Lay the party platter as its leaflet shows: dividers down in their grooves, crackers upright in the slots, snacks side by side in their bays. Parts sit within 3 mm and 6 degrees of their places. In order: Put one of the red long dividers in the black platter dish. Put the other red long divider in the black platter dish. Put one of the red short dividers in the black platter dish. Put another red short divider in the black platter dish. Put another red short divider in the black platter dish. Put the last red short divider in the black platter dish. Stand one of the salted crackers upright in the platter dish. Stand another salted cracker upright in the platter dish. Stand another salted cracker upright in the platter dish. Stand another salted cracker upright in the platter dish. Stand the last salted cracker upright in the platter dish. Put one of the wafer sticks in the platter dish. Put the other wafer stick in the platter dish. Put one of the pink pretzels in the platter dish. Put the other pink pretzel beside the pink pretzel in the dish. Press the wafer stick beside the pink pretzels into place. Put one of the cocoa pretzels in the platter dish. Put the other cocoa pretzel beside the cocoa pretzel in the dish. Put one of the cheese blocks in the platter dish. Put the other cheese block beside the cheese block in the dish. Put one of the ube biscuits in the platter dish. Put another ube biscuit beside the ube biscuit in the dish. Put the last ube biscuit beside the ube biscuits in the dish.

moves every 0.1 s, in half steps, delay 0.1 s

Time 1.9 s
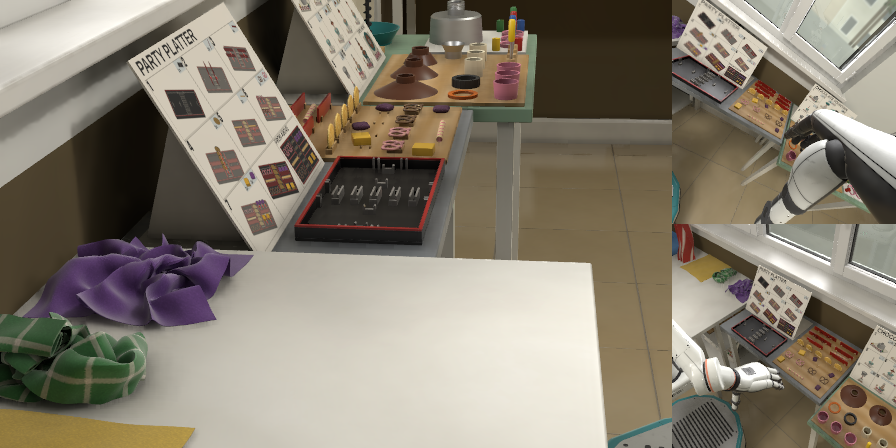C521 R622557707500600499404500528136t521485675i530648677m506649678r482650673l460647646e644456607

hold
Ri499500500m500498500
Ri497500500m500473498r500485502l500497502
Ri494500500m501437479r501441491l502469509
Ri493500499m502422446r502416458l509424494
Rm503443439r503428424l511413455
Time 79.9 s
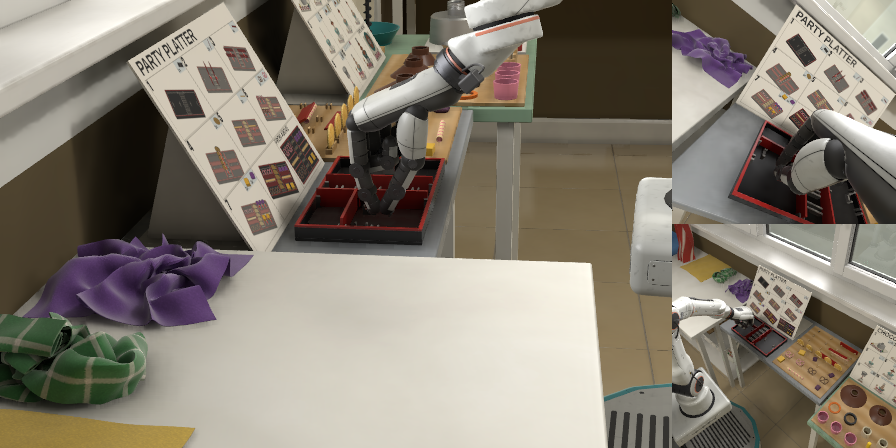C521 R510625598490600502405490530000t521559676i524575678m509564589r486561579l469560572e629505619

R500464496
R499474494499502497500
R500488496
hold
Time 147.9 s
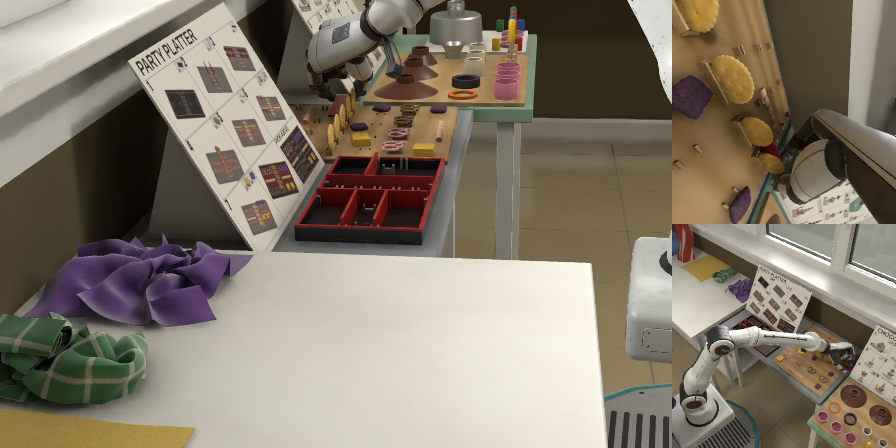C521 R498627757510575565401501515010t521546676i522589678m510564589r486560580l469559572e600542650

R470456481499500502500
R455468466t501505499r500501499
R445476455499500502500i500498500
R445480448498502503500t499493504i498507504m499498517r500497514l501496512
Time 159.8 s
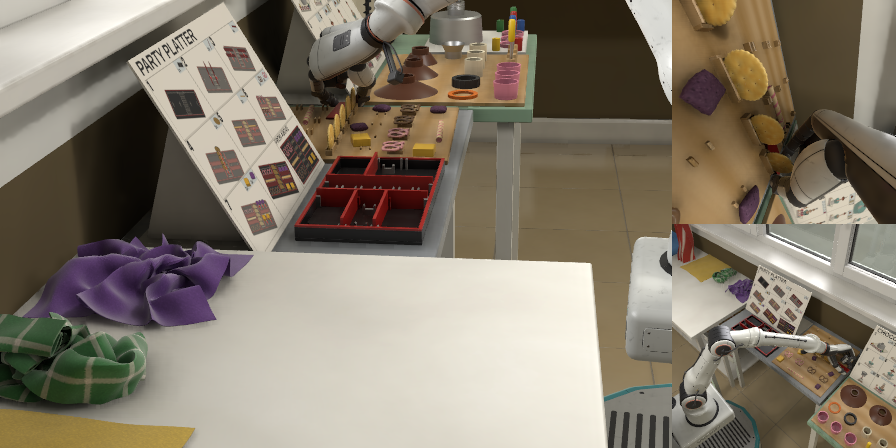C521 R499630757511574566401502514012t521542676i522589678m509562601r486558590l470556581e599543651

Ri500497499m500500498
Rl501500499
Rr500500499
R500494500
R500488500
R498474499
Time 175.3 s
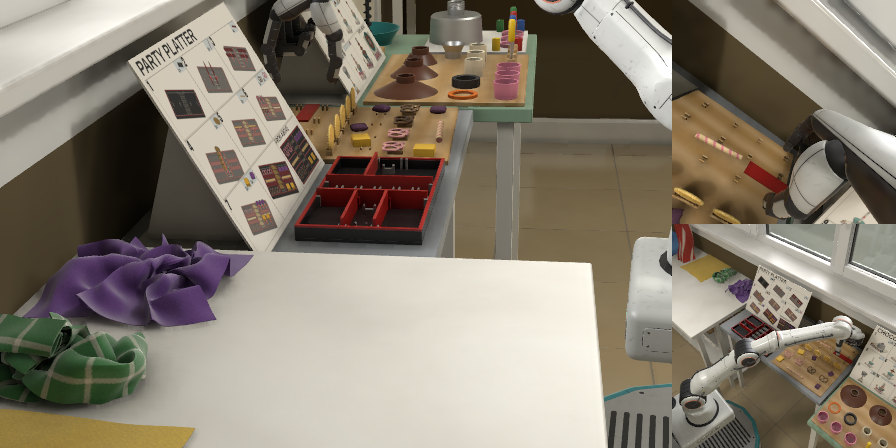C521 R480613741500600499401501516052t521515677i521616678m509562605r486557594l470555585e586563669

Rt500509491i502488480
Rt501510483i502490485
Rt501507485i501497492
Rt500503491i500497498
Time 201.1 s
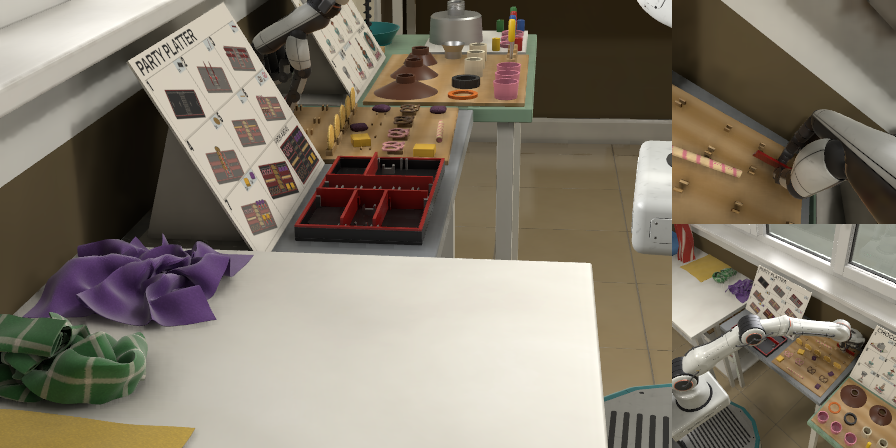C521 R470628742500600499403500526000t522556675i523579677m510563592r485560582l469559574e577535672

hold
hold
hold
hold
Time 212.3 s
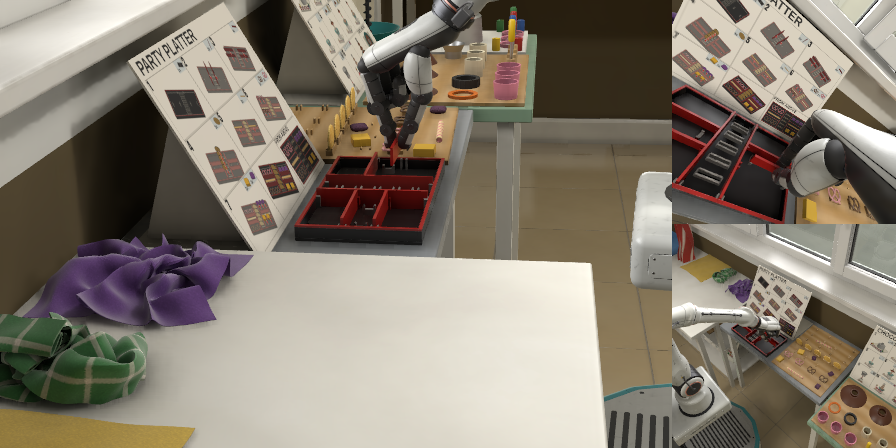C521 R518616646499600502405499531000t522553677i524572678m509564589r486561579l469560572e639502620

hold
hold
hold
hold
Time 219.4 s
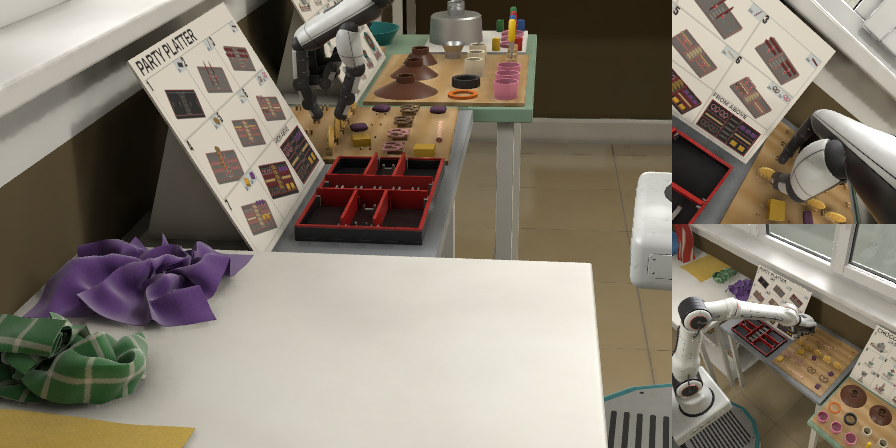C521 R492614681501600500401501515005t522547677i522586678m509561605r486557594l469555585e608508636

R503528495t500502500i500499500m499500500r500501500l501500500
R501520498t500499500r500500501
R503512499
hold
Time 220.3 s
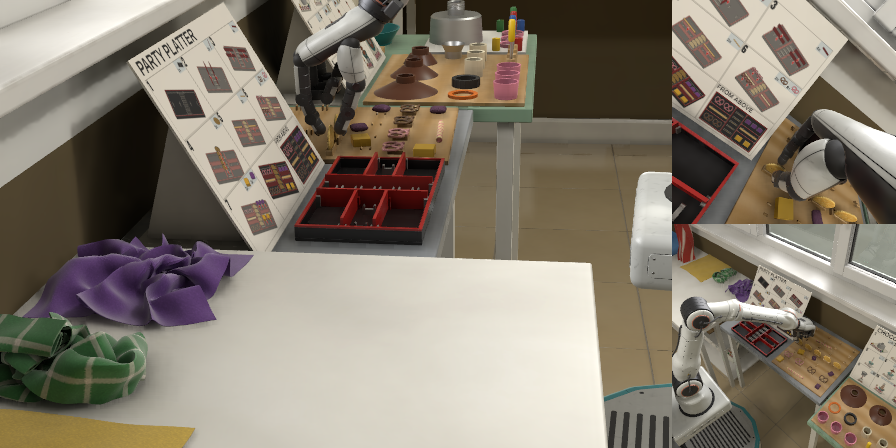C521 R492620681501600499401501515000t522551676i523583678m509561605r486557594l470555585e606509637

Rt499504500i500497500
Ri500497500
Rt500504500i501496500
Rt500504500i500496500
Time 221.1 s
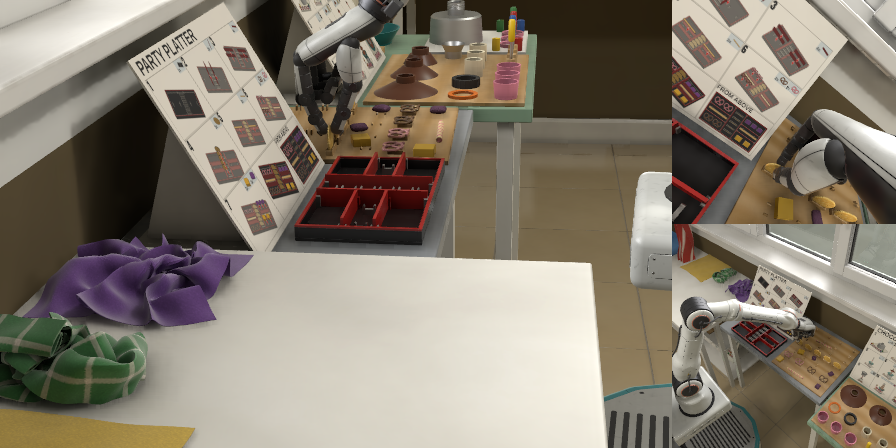C521 R492620681501600499401501515000t522556676i523578678m508561604r486557594l470555584e606509637

Ri501491497m500500495r500500496l501501496
Rm500500495r500500496l501501496
R503492499m500500496r500500496
R501484498m500500496r499501496l500501497
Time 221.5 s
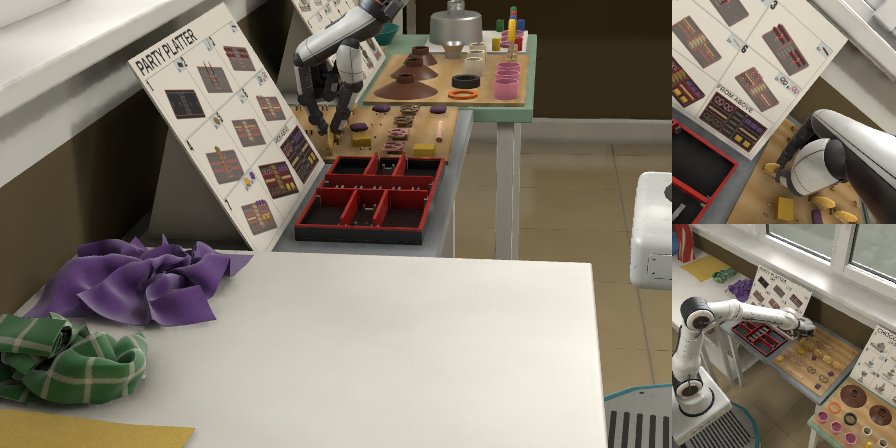C521 R492620681501600499401501515000t522557676i523577677m509562598r486557588l470556579e606509637

R502462494m500500496r499501496l500501497
R503442485
R504434457501502503500m500500496r500501496l500501497
R505444429501504503500
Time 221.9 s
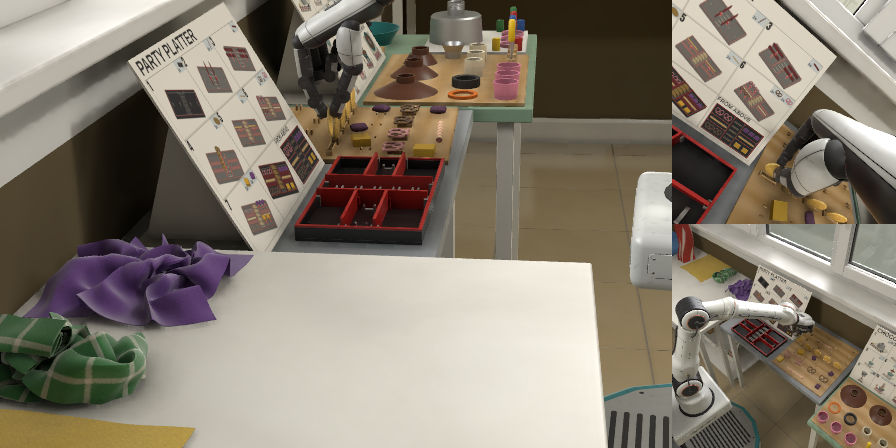C521 R493611678500600500401500515000t521557676i523577677m509562594r486557584l470557576e609507634

R506468409502506504500m500501496l500501497
R508488398501506506500r500502498l500501498
R509500394500506504500
R506500394500506504500
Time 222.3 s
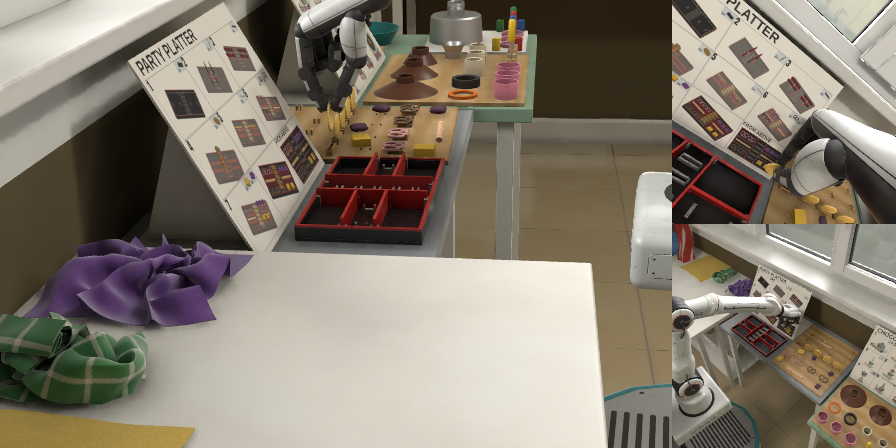C521 R494605658496600501402496520000t521557676i523577677m509563590r486559580l469559572e619504626

R506500394500506504500m500501499r499502499
R509502394498506503500
R507518404498506503500
R507534419499504502500
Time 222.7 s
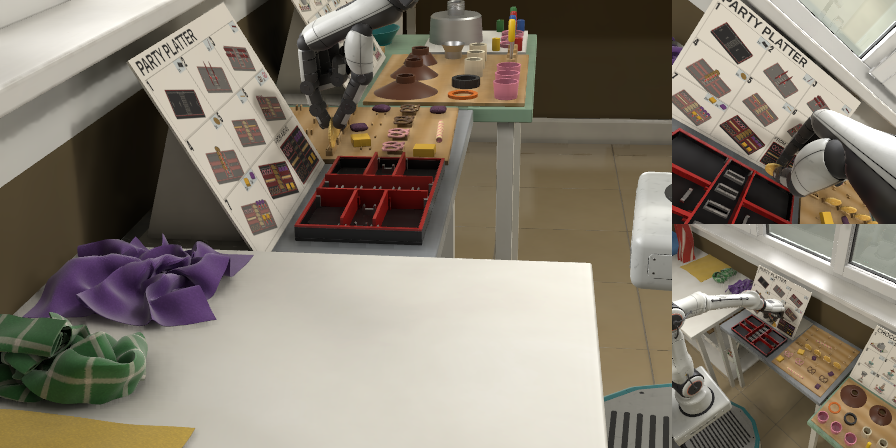C521 R494606636493600502403493525000t521557676i523577677m509564589r486561579l469559572e626503622

R505546441499502502500
R503544462
R502528482
hold
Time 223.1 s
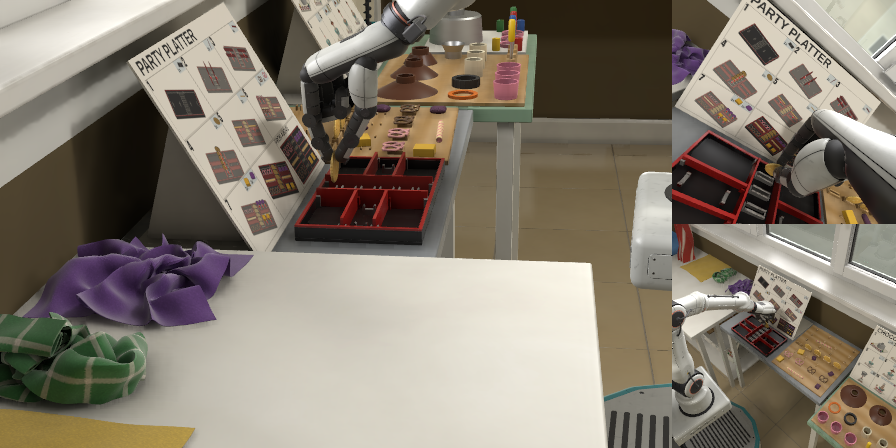C521 R495615624492600503404492526000t521557676i523577677m509564589r486561579l469559572e624503620

hold
R502498501
hold
hold
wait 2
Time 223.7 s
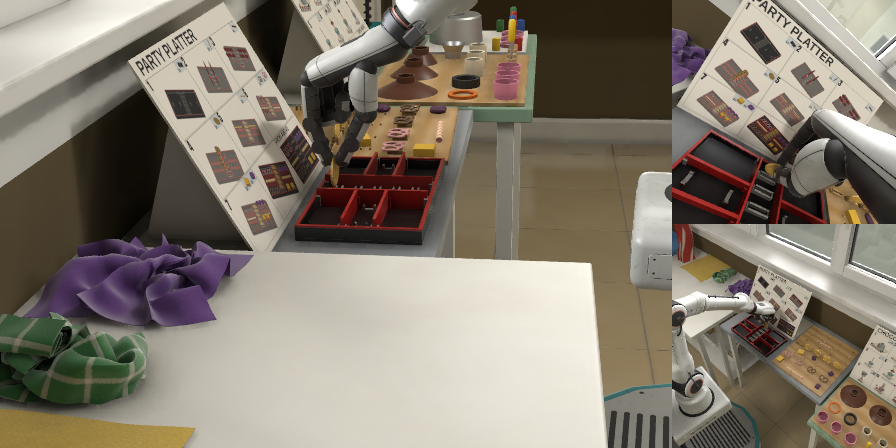C521 R495616624492600503404492526000t521557676i523577677m509564589r486561579l469559572e623503620

R501498503
hold
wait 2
R503502502499500497500
R504504500499498494500
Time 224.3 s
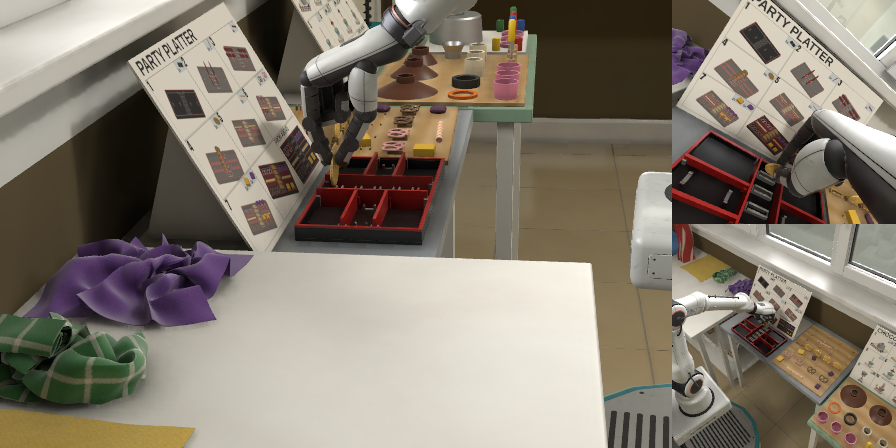C521 R495616624492600503404492526000t521557676i523577677m509564589r486561579l469559572e623503620

R503506499
R503506499
R502508501
R502508501
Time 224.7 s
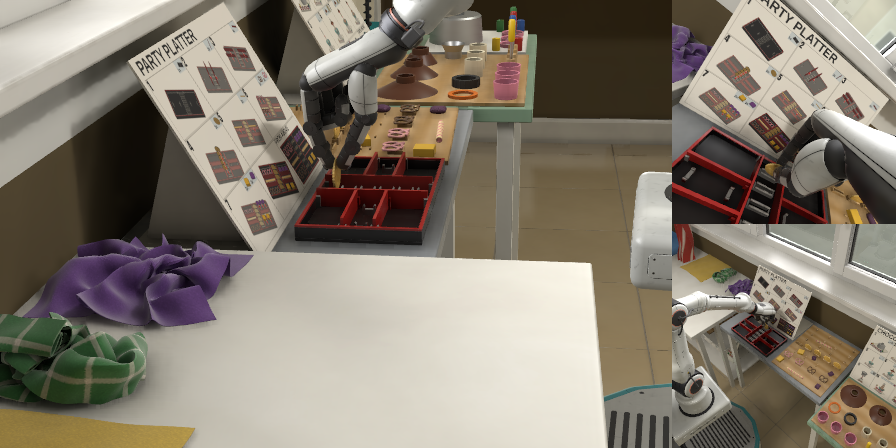C521 R495617624495600502403494526000t521557676i523577677m509564589r486561579l469559572e622503620

R502506501
hold
hold
hold
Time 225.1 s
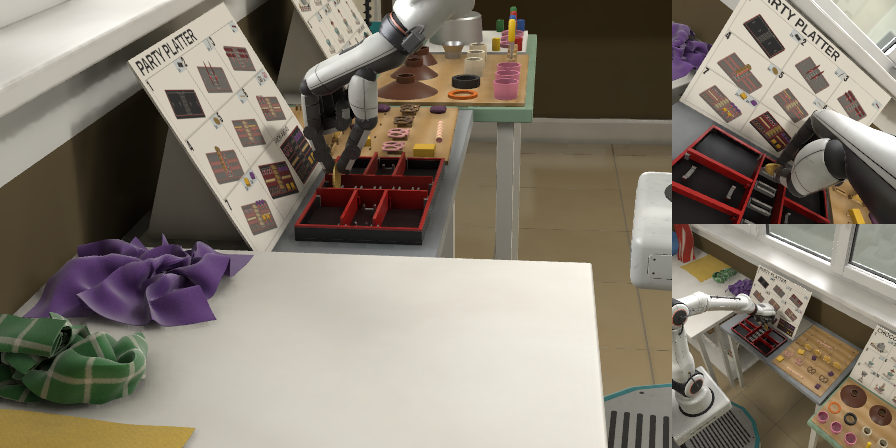C521 R495619624494600502403494526000t521557676i523577677m509564589r486561579l469559572e621503620

hold
R502504501
R502510501
R502512501
R500508500
R502502501500498500500
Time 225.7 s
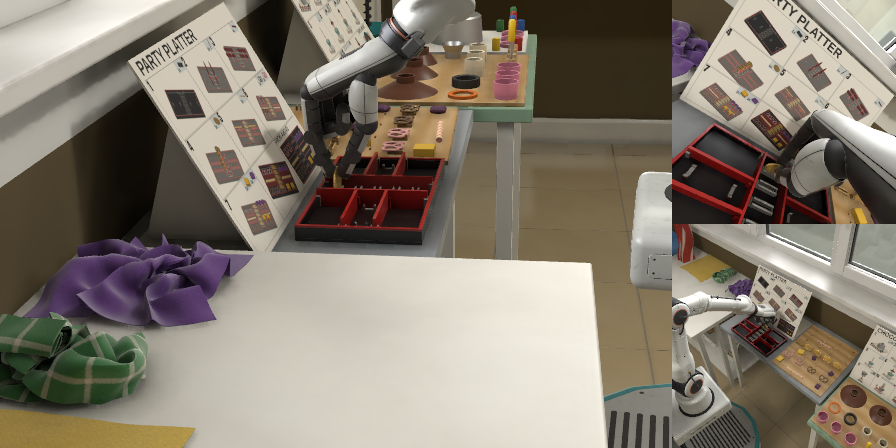C521 R495621624495600502404494526000t521557676i523577677m509564589r486561579l469559572e620504620

hold
hold
hold
Rt500504499i501495499
Rt501500500i500499500
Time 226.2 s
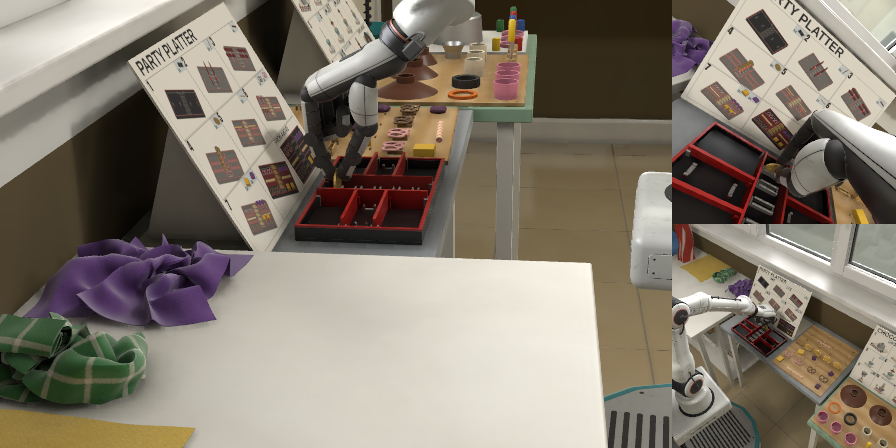C521 R495621624495600502403494525000t521557676i523577677m509564589r486561579l469559572e620504620

Rt500499500i500501500
Rt500499500i500502500
Rt500498500i500503500
hold
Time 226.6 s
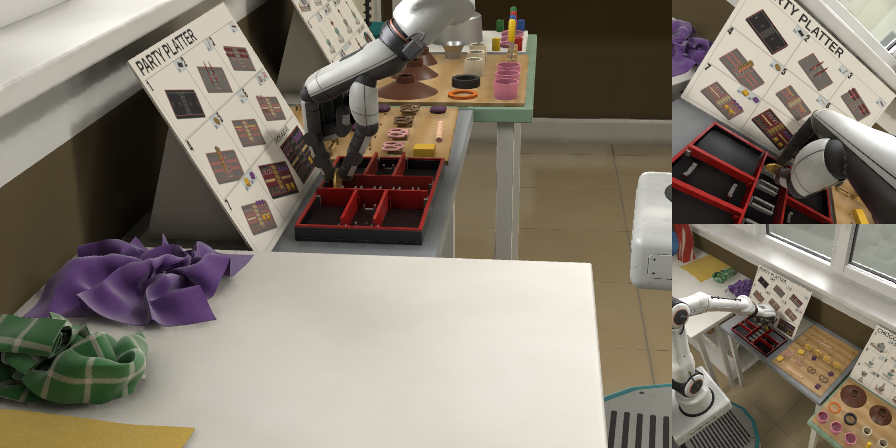C521 R495621624495600502403494525000t521555676i523579678m509564589r486561579l469559572e620504620

hold
Rt500498500i499502500m500500503r500499502l500499502
Rt500497500i499502500m500498510r500497509l501497508
R504494500i499502500m500499507r500498506l501498506
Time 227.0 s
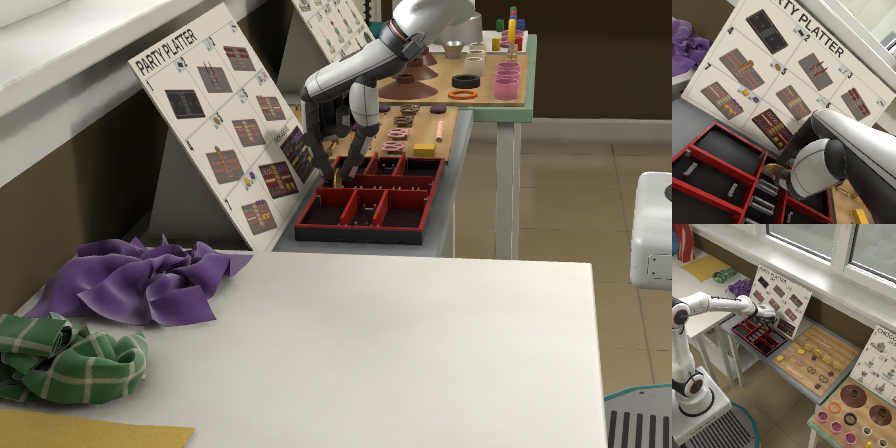C521 R496621624495600502403494525000t521553676i523581678m509564590r486560581l469558573e620504620

R506482502m499499510r500499504l502497506
R503464507m499499508r500498505l501498504
R501462532
R499474568499498497500i500501500m500500503r500498504
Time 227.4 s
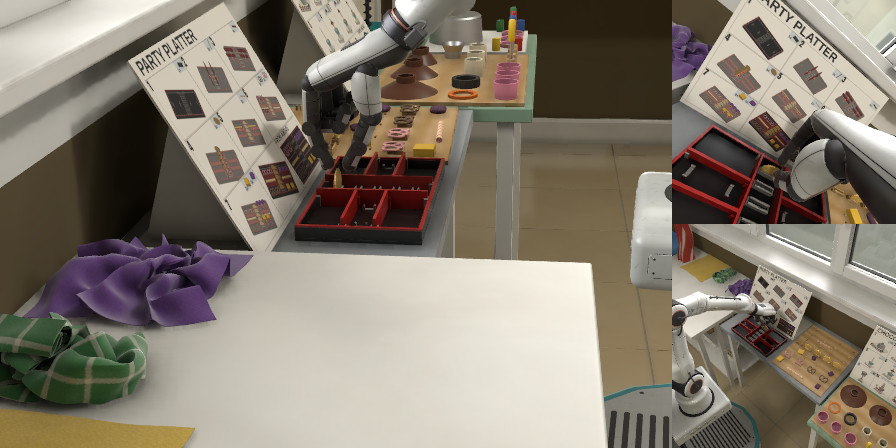C521 R496616625494600502403494525000t521551676i522583678m509562603r486557589l470554581e622503621

R499486594499496497500t500499501m500500502r500500503l500501502
R498494606499496497500
R499494609501496498500m500500501r500501502
R498496606501496498500l501501501
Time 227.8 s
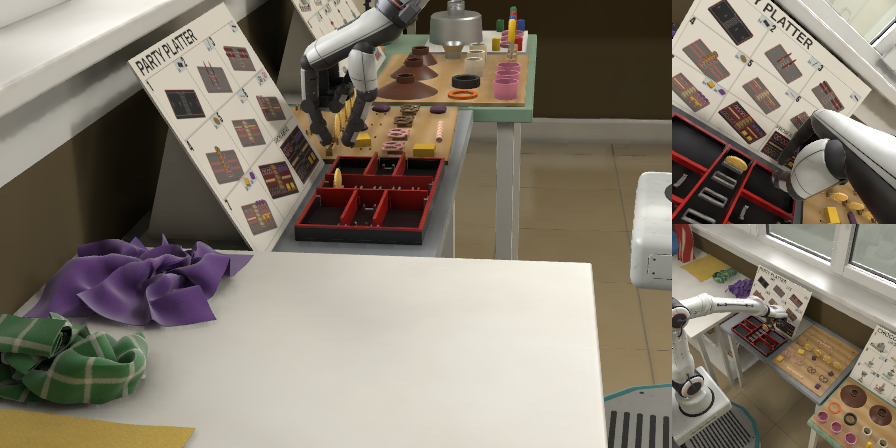C521 R496614645497600501403497522001t521550677i523583678m509561605r486556593l469555584e622503623

R498498606501496498500
R500498607501496498500
R500496607499496497500
R499496604501496498500
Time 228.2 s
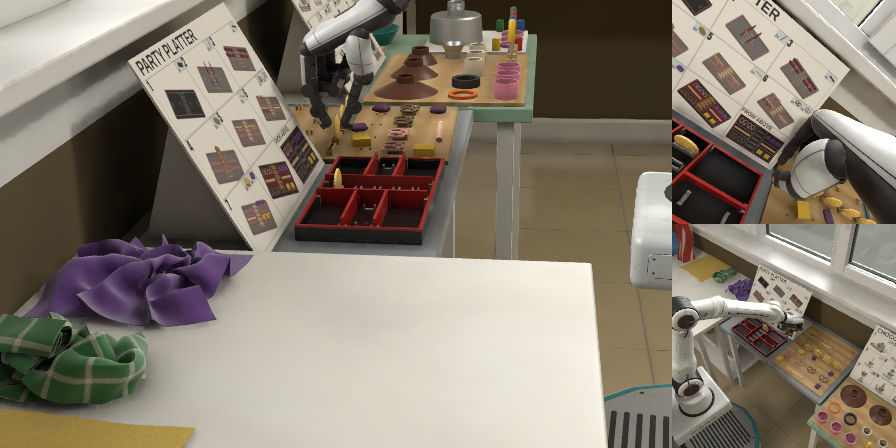C521 R495613668498600499402499519002t521550677i523583678m509562606r486557594l470556584e616505628

R498498603501496498500
R499500597501496498500
R500502585501498498500
R500504567
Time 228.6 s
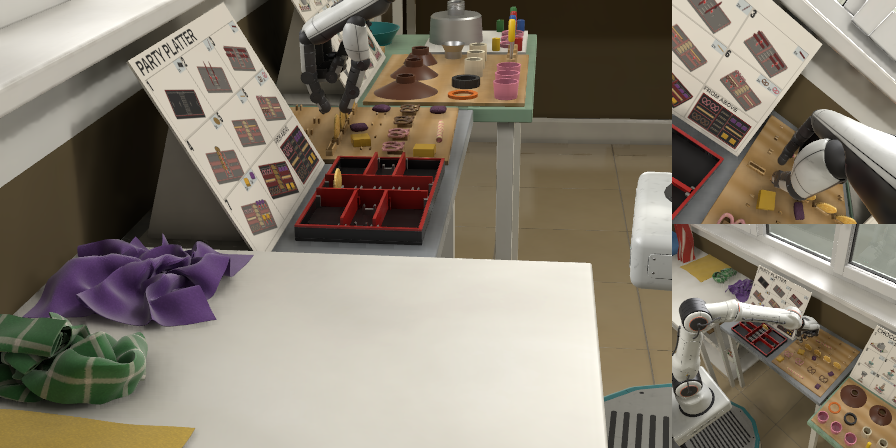C521 R495613690500600499401500515002t521550677i523584678m509562606r486557594l470556584e609508637

R500504540503500499500
R502502516
R502498501502500501500
hold
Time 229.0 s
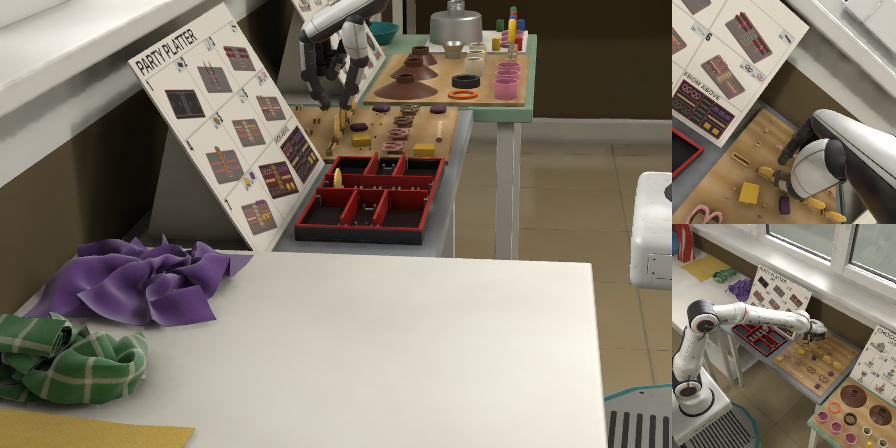C521 R495614697501600499401501515002t521550677i523584678m509562606r486557594l470556584e605510642

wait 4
R501498498
hold
R501496498
hold
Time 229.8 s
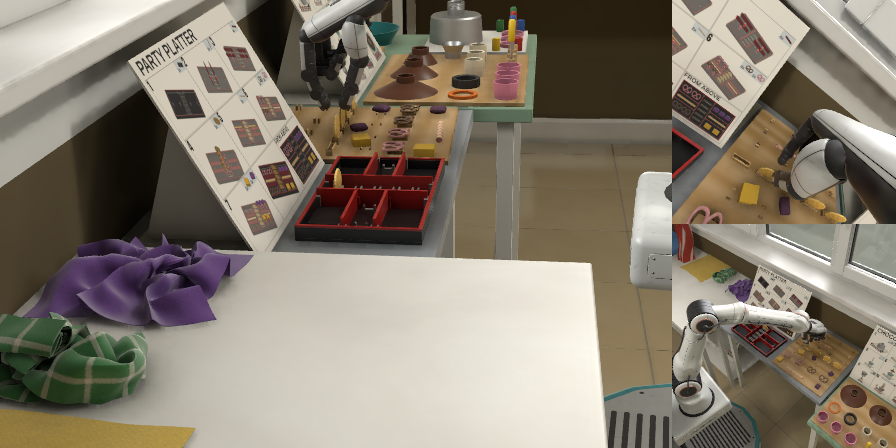C521 R495614697500600500401501515002t521550677i523584678m509562606r486557594l470556584e606510642

hold
R504514498t500498499i499502500
R504528493
R503530495t500498500
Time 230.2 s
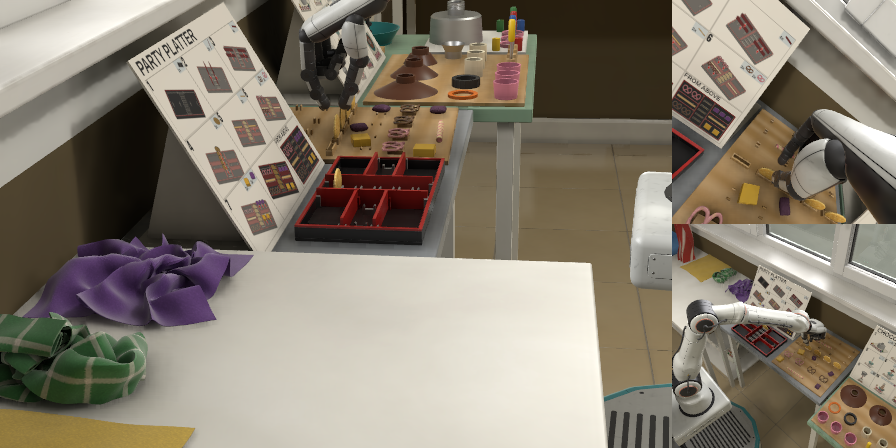C521 R495615697500600499401500515002t521549677i522584678m509562606r486557594l470556584e605510642

R504522498
R503512499
hold
hold
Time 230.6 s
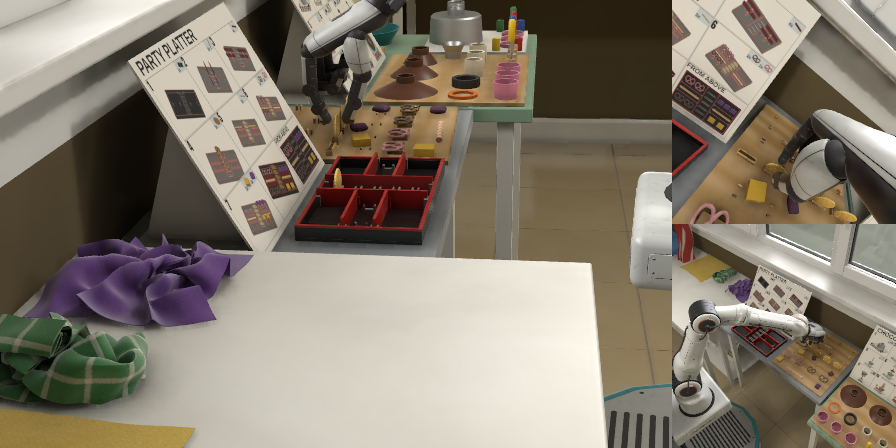C521 R495620696501600499401501515005t521547677i522585678m509562606r486557594l470556584e604511643

hold
Rt500506500i500497501
hold
Rt501506500i501495500
Rt501505500i501493500
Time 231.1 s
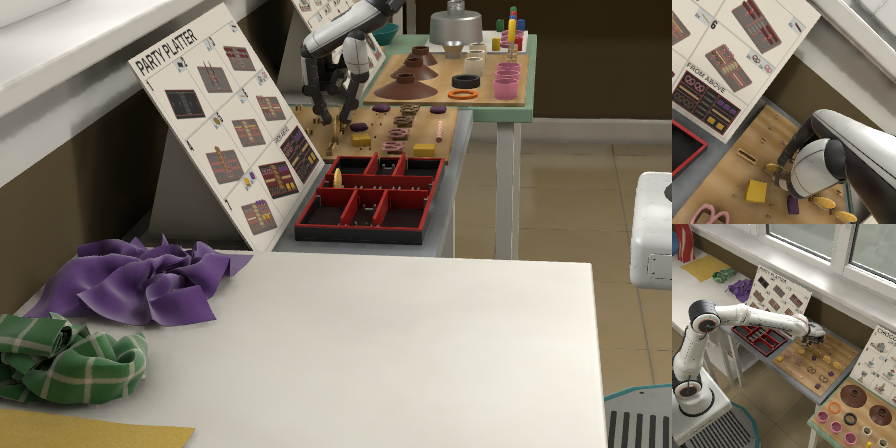C521 R495620696500600500401500515000t521552677i522582679m509562606r486557594l470556584e604511643

Rt500505500i501493500
Rt500505500i501494500
Rt500502499i500496498
Rt501506497i501492497m500500497r500500498l500500498
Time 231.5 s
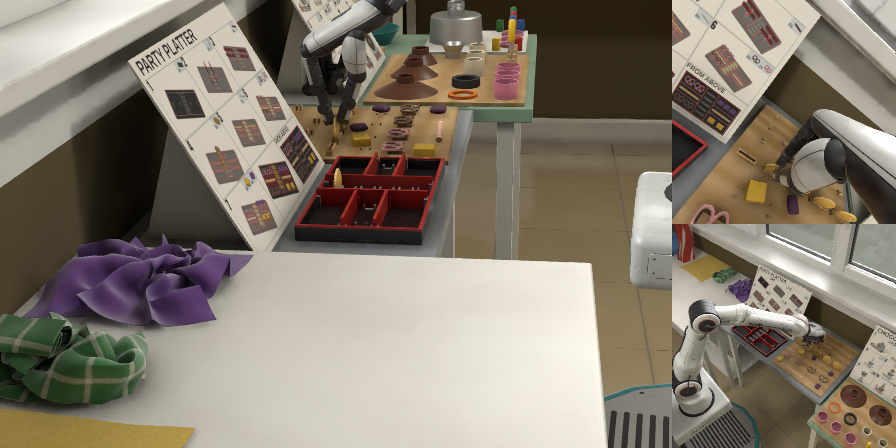C521 R495620696500600500401500515000t521556677i523578680m509562606r486557594l470556584e604511643

Rt501511496i502489496m500499495r500500496l500500496
Rt501512496i502488496r500500496l501500496
Rm500500495r500500496l501501496
R502496501m500500495r500500496l501501496
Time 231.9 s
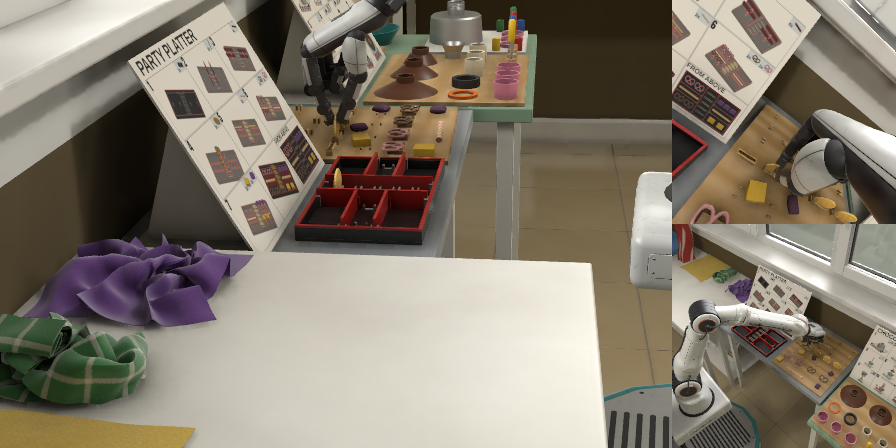C521 R495620696500600500401500515000t522556676i523576679m509561601r486557590l470556581e604511643

R502490501r500501496
R503472495m500500496r500501496l500501497
R503446488m500500496r500501496l500501497
R504434467502500501500
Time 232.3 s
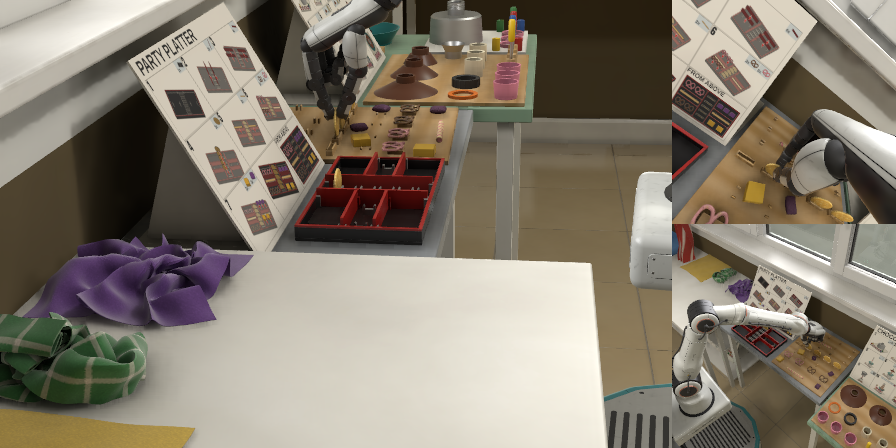C521 R495616696500600499401500515000t521556676i523576679m509561595r486558585l470557576e605510642

R508438436501502503500m500500496r500501496l500501497
R509458408501504503500
R511480395501506503500m500501497r499502498l500501498
R513496387
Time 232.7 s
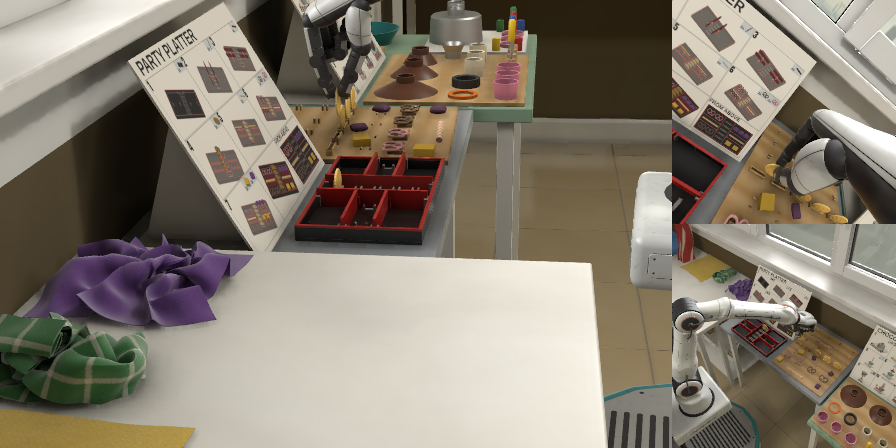C521 R496605681498600501402498517000t521556676i523576679m509562591r486558581l469559573e614506633

R515500388499504502500m500502498r499502499
R513500387501506503500
R512498389500506504500
R513498387498504503500
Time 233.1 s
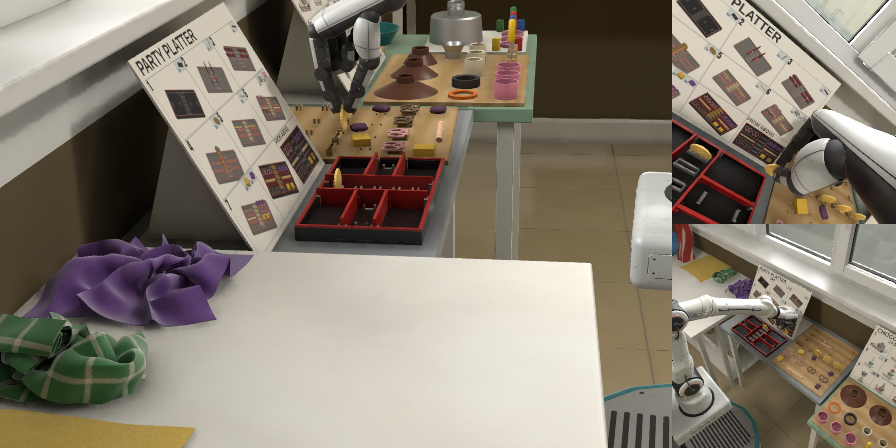C521 R499605656496600502403495522000t521556676i523576679m509564589r486560580l469559572e624503624

R513500387496504502500
R511510395499504502500
R511524405499504502500
R509538423
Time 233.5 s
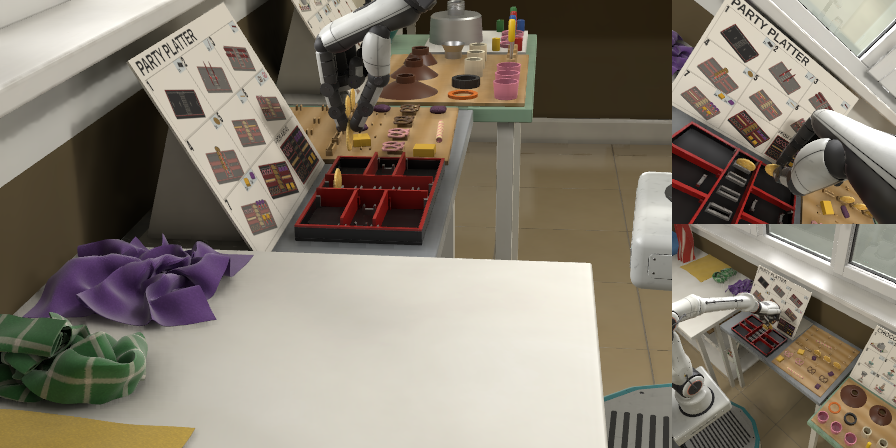C521 R501607633493600503403493525000t521556676i523576679m509564589r486560580l469559572e632502621

R506548447497502501500
R503542469
R504520486
hold
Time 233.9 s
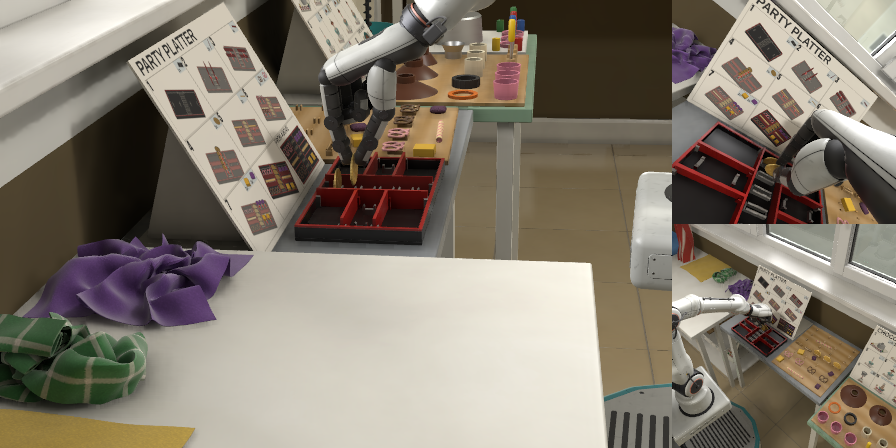C521 R502615623493600503404492527000t521556676i523576679m509564589r486560580l469559572e630502620

hold
hold
hold
hold
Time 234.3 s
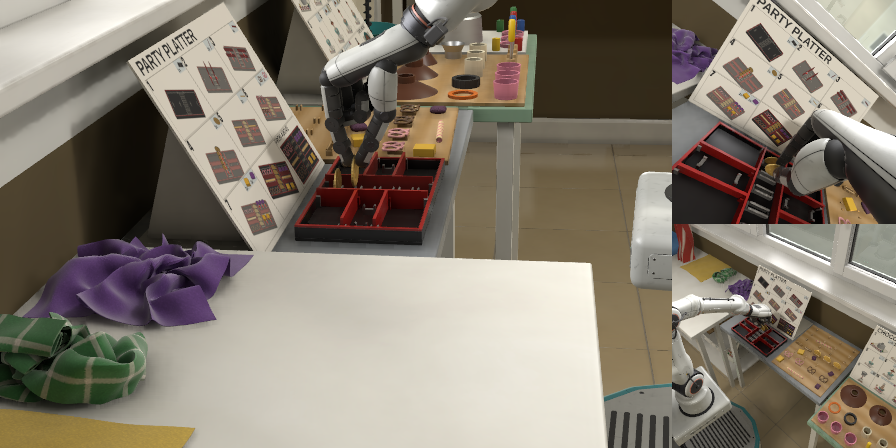C521 R502615623493600502404492527000t521556676i523576679m509564589r486560580l469559572e630502620

hold
R500500504
hold
hold
hold
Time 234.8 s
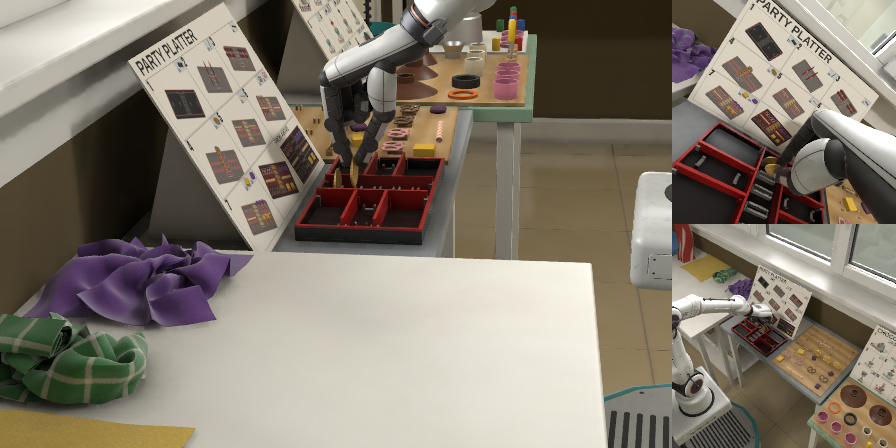C521 R502616623493600502404493527000t521556676i523576679m509564589r486560580l469559572e629502620

R503502499499500497500
R501504498500502496500
R501506498
R500506500
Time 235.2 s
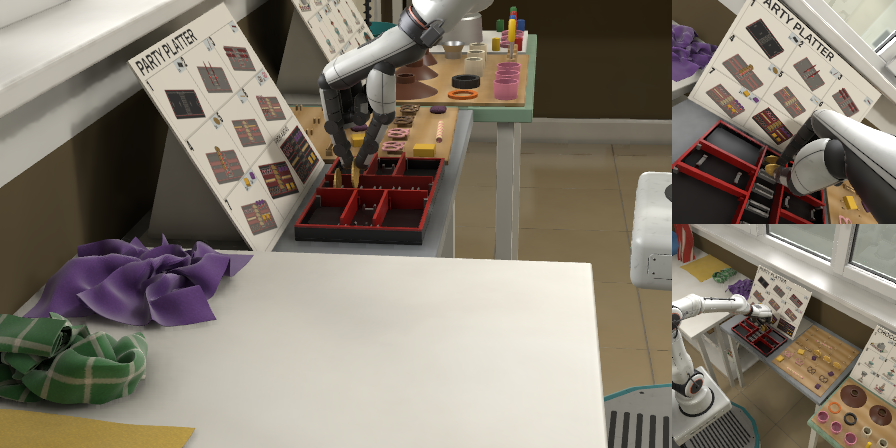C521 R502617623495600502404494527000t521556676i523576679m509564589r486560580l469559572e628503620

R502508501t503511497r500501499
R502508501
R502506501
hold
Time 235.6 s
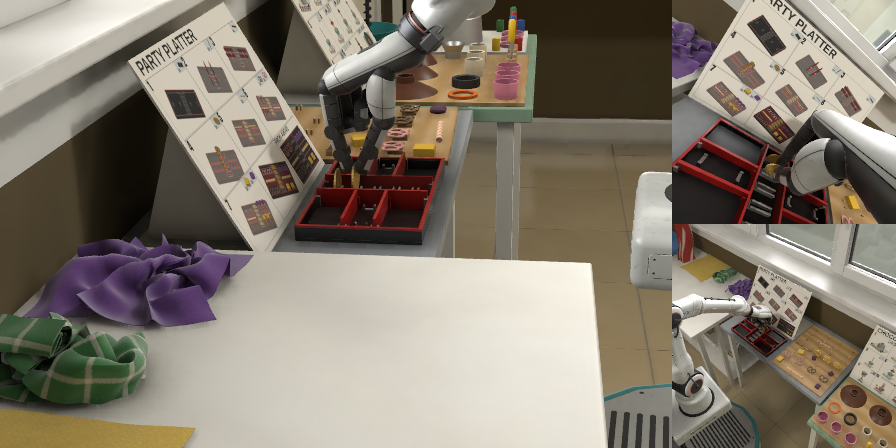C521 R502618623495600503404494527000t522556677i523576679m509564589r486561579l469559572e627503620

hold
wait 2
R502504501
R502508501
R502508501
